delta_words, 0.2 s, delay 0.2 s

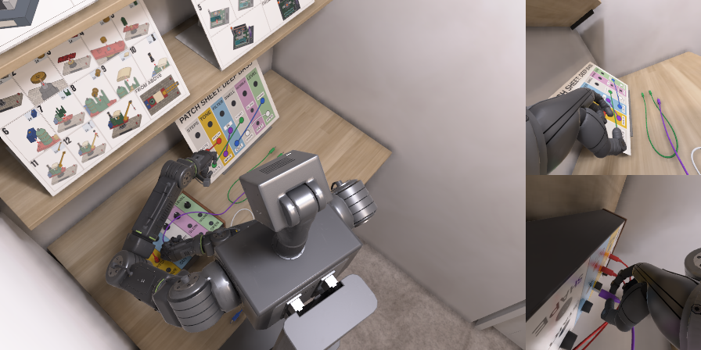R -247 1291 492, -77 33 54, -59 -6 -80, 2, tips 17 27 90, 19 46 92, 5 37 53, -8 36 46, -19 36 43. L -97 1183 716, 30 95 12, -27 21 -94, 12, tips 14 -22 90, 14 -57 91, 5 -36 62, -9 -34 55, -18 -32 50. Base. Camera 2187, 5 86 51, 100 -6 0

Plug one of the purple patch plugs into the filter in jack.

R down 9 near 1 tipaway 0 close 2t502510495i499491494m500500500r500499501l500500499 L right 0t501500500i500500500m500500500r500500500l500500500 B500500500
